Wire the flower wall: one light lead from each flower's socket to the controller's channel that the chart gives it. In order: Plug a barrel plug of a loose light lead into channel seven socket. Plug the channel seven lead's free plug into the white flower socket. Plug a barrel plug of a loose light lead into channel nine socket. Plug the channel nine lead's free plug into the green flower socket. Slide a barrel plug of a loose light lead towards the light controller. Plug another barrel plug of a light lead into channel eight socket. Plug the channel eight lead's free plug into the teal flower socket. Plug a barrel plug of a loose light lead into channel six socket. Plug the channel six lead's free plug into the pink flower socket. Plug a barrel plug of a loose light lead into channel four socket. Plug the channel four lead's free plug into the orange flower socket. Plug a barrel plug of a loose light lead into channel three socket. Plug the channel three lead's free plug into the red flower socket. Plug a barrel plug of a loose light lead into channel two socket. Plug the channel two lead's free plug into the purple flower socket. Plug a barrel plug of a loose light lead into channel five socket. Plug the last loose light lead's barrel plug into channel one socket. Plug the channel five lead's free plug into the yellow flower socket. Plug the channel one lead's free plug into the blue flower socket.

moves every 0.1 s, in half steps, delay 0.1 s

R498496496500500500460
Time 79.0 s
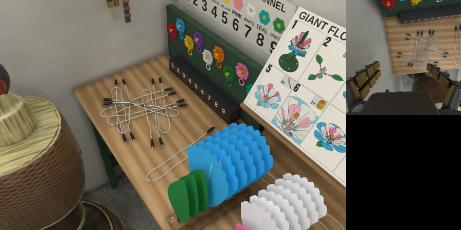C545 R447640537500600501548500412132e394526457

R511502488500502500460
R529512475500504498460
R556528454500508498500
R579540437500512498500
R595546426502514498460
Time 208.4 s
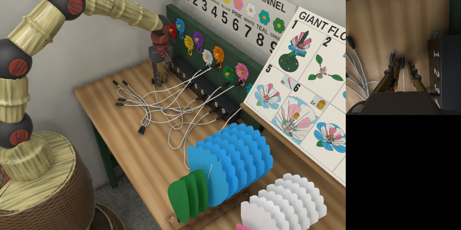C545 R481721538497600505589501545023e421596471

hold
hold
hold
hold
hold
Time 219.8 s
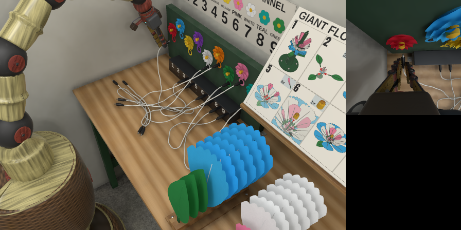C545 R483695572530593520555500417010e408590477

hold
hold
hold
R498496496
hold
hold
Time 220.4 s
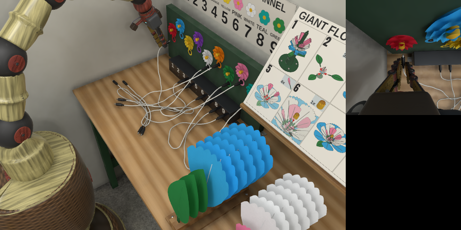C545 R483695572530593520555500417010e408590477

hold
hold
hold
hold
R508496504500500500506
R516496511
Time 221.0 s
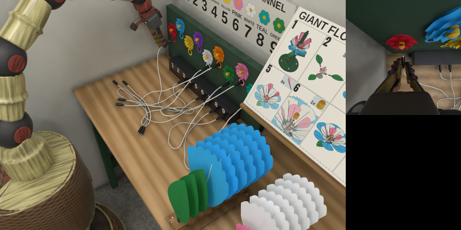C545 R484695572530593520555500417010e408590477

R519496513
R516498511
R514494507
R510494504502500498500
R506490500509500488500
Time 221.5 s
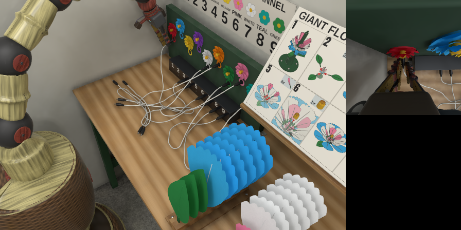C545 R488695575530593520555500417010e411593480

R502490498513500479500
R500486496517500473500
R498482496517500475500
R500486496515500479500
R500490498511500484500
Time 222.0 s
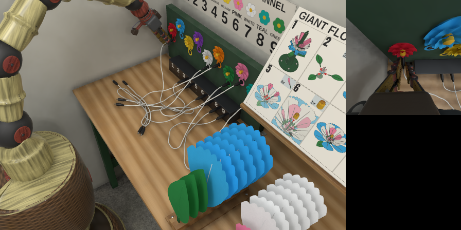C545 R488693575546583531556500417011e404589474

hold
R500494500502502496500
hold
hold
hold
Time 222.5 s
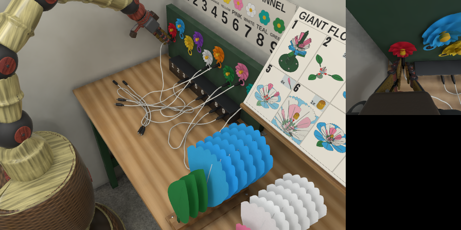C545 R488693575550580533555500416011e403589473

R500496498500500498490
hold
R502496498
hold
hold
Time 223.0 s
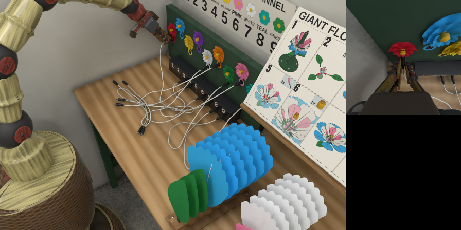C545 R488693575550580532555500416011e403589473

hold
hold
hold
hold
hold
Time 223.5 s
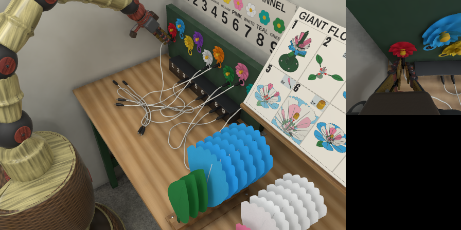C545 R488693575550580532555500416010e403589473

hold
hold
R502500498506500492500
R504504498511500486500
R508502500509500488500
R512500505502500496500
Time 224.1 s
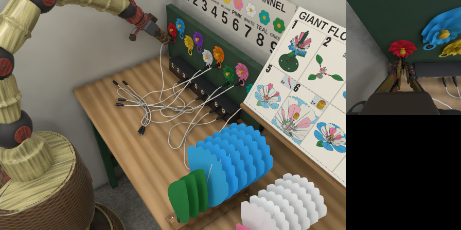C545 R488694575555575537555500417010e402591472

R516498507
R518498509
R514498507
hold
R504498500
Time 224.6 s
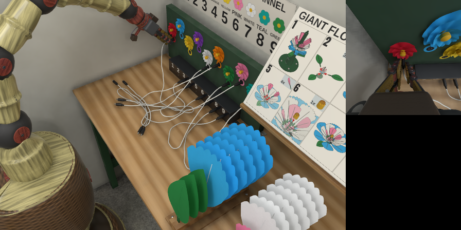C545 R489694576555576536555500416010e403591473

R496498494
R494498494
hold
hold
R496498494500500500513
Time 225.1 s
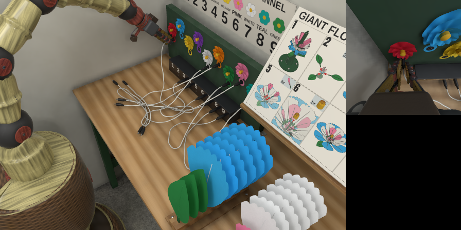C545 R489694576555575537555500417010e402591472

hold
hold
hold
hold
hold
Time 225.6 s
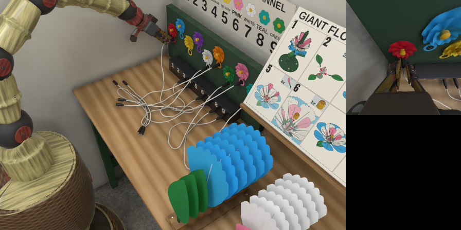C545 R489694576555575537555500417021e402591472

hold
hold
R490486492
R475472481
R446462464
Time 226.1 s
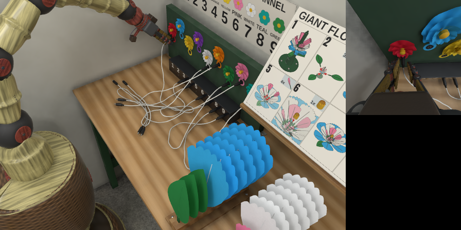C545 R487693574555575537555500417023e400589470

R414466444
R393480429498494502500
R391494419496482506500
R413504428494474508500
R448508448494474508500
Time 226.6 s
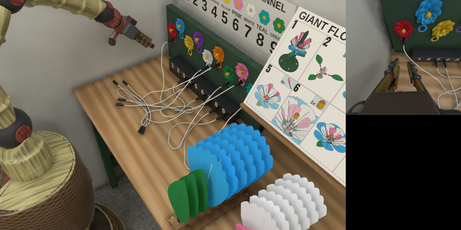C545 R464688558550576541563500423023e387579451

R475508467494474508500
R485508475492476508500
R485506473494476506500
R481504473494476506500
R483504471494476506500
